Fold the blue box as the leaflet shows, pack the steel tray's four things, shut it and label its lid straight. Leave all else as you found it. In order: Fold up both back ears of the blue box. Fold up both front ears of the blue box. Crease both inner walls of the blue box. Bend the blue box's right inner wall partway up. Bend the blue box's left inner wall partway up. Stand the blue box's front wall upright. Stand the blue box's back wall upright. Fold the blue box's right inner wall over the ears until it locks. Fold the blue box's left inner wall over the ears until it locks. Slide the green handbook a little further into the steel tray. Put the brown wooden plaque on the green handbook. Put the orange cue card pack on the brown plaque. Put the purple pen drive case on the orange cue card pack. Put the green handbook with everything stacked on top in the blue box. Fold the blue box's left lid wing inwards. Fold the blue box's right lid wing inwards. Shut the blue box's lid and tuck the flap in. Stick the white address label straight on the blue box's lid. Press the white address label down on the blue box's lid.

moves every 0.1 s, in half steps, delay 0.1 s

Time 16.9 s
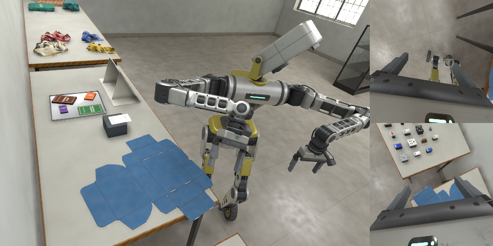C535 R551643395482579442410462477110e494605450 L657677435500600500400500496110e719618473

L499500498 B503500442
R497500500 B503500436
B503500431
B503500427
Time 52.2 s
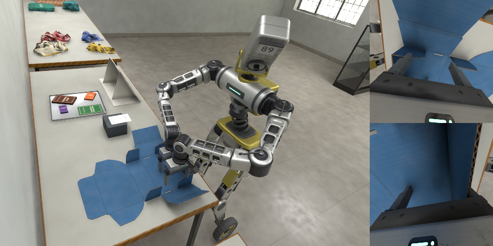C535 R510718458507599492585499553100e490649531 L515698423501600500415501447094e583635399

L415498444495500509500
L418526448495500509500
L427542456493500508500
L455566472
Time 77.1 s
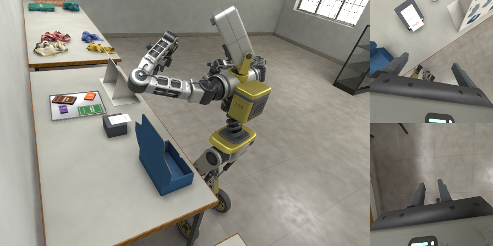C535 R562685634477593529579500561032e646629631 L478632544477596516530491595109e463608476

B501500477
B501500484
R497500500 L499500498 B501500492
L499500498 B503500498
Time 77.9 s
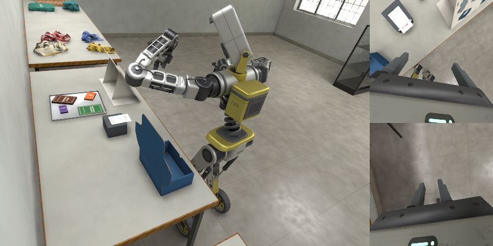C535 R566685639479593531583500556032e649629632 L478632554478596518536491593109e458608486

B553500500
B559500500
B562500501
B564500501
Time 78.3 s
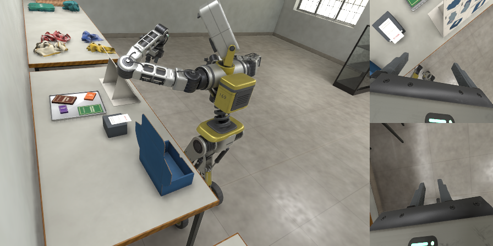C535 R552686657479593531583500556032e635629649 L464632572478596518536491593109e444608503

B563500500
B560500500
B553500500
B545500500
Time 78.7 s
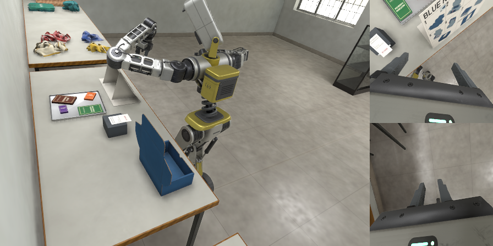C535 R535686679479593531583500556032e618629671 L446632594478596517536491593109e428608525

B536500500
B526500500
B513500500
B508500502
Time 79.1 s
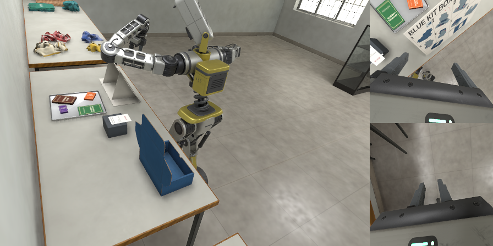C535 R524686693479593531583500556032e608629684 L436633607478596517536491593109e417608538

B516500505
B531501510
B541501513
B542500513
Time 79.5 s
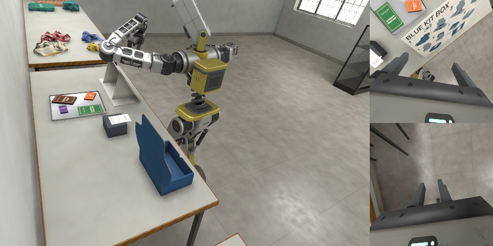C535 R518685698478593531582500558032e601629691 L431632611478596517534491593109e413608542

B532500509
B515500504
hold
hold
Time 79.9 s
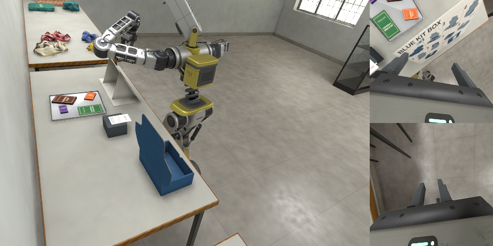C535 R506686708478593530580500560032e589629704 L421633619478596516532492594109e405608549

hold
hold
hold
hold
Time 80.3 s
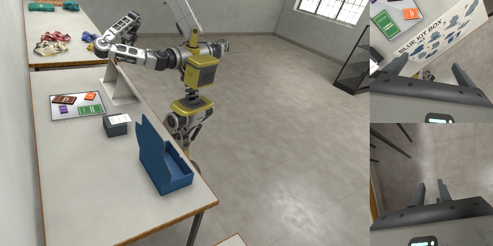C535 R506686708478593530580500560032e590629703 L422632618477596516532491594109e406608549

L474520467499486496500
L447542432498474491500
L434550417499470488500
L437548420497470490500
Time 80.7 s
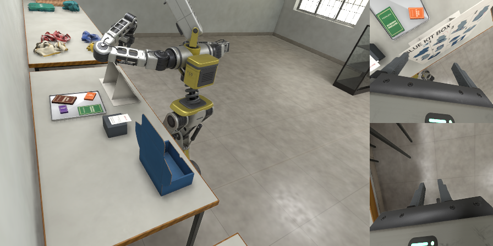C535 R506686708478593530580500560032e590629703 L416637611479597514522491597109e408611540

L438548422497468490500
L438550422497468490500
L437550420497470490500
L435548421497470490500
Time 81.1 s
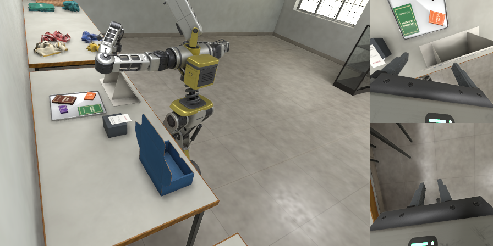C535 R506686708478593530580500560032e590629703 L402648593485599508498492600109e416617521

L436548423497468490500
L438548422497468490500
L439550423497470490500
L442556426497472490500e515504480
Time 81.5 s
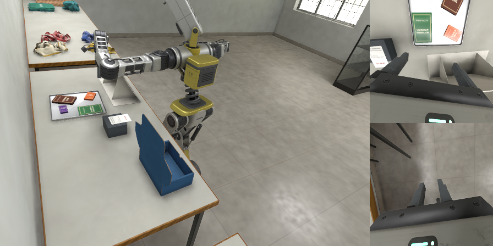C535 R506686708478593530580500560032e590629703 L388659576492600503474495596109e424618511

L448568434497474492500e510504487
L455582446498478494500e505502493
L470596465499486496500e497500502
L484606480499492498500e492502506
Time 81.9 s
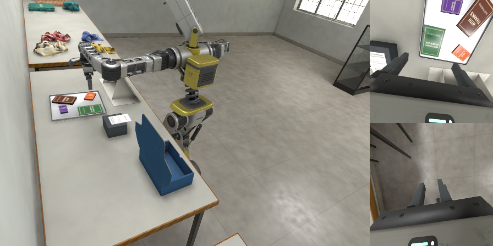C535 R506685708478593530580500560032e590629703 L377674561499600500455499589109e427618508

L494610492e486504511
L499602498e482506519
L500564500e487504513
Le497502502
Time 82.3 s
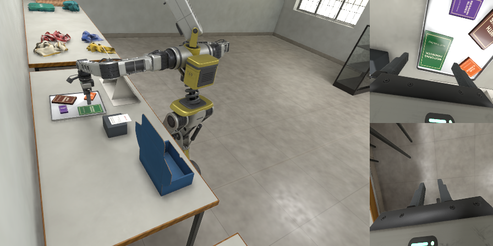C535 R506686708478593530580500560032e590629703 L375697559500600500452500588109e424619511

hold
hold
hold
hold
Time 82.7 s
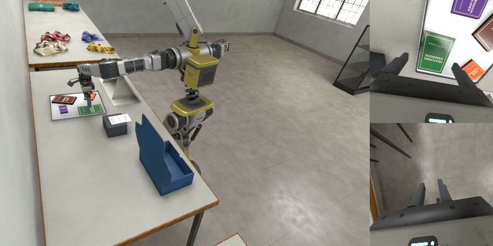C535 R506686708478593530580500560032e590630703 L375700559500600500452500588109e424619512

hold
L500498500
hold
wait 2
L503538510500502500500
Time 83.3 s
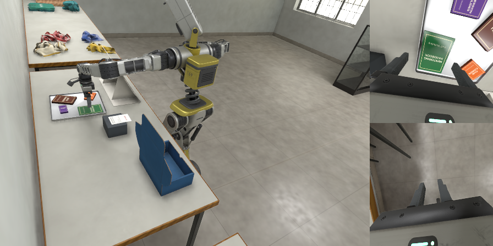C535 R506686708478593530580500560032e590630703 L375699559500600500452500588109e424619512

L506572518500502500467
L505574516500502500500
L503556510500502500473
L504538505
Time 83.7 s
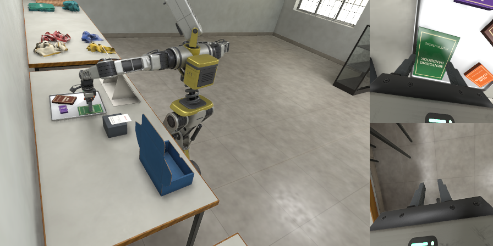C535 R506686708478593530580500560032e590630703 L376712562500600500453500588065e420621516

L501526502
L500514500
L500514500
L497514505
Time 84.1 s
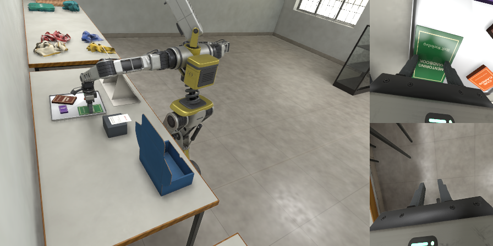C535 R507686708477593530580500560032e590629703 L376715562500600500454500589064e418622518

L493514513
L492514516
L494514515
L492514516
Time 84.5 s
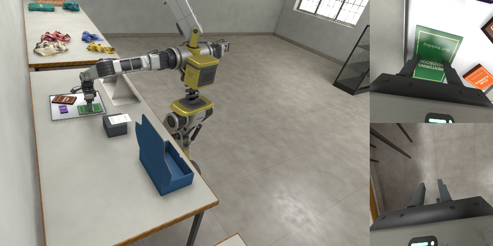C535 R507686708478593530580500560032e590630703 L374715565500600500454500589064e417623520

L492514516
L495514509
L497510502500500500503
L488490504500504503500
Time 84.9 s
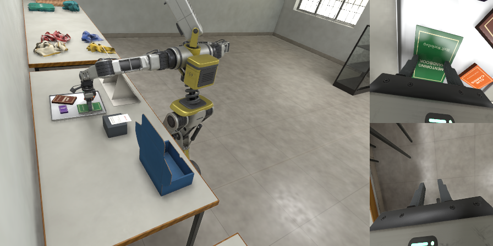C535 R507686708478593530580500560032e590630703 L373715568500600500454500589064e415624523

L472468509499508506508
L441460519497514512500
L416468526494522518508e475500543
L405476532495526519500e472500552
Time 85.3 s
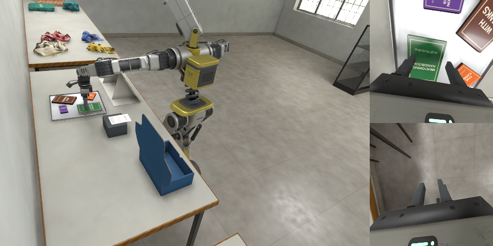C535 R507685708478593530580500560032e590630703 L363710571493600499461499592083e414624524

L401474532495526522508
L404476530495524522500
L402476531495524522508
L402476531495524522500
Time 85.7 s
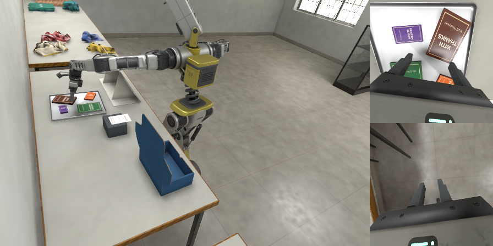C535 R506686708478593530580500560032e590629703 L342704577478597497480498598099e409625536

L410478531495524519500
L445488518497514512500
L481496505
hold
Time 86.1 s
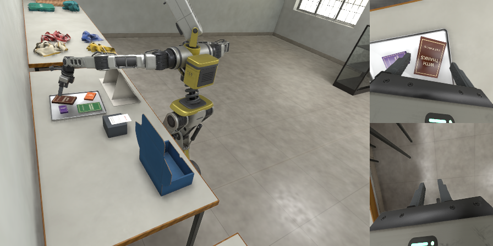C535 R506686708478593530580500560032e590629703 L327700582467594498493500600099e405627549

hold
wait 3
L500502500
hold
hold
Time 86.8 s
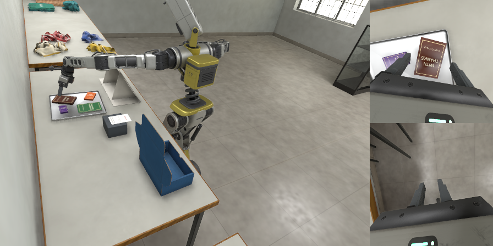C535 R506686708478593530580500560032e590629703 L327701582466594498493500600099e405627549

hold
L503530500500502500500
L503558500500502500503
L503564500
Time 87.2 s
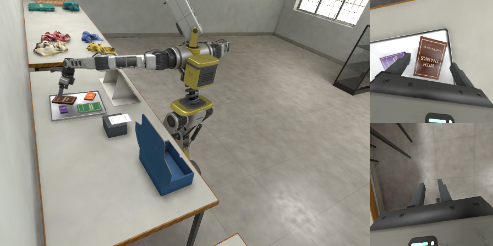C535 R506686708478593530580500560032e590629703 L327707582466594498494500600102e405630551

L503554500
L502542499
L500532500
L500518500
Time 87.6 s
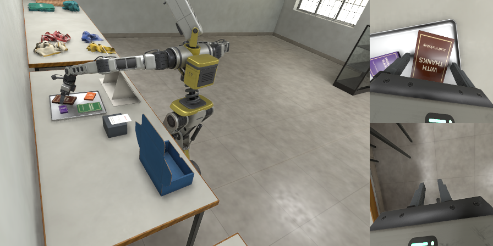C535 R506686708478593530580500560032e590629703 L327716582466594498494500600102e406635554

L500506500
hold
hold
L500502500500500500479
hold
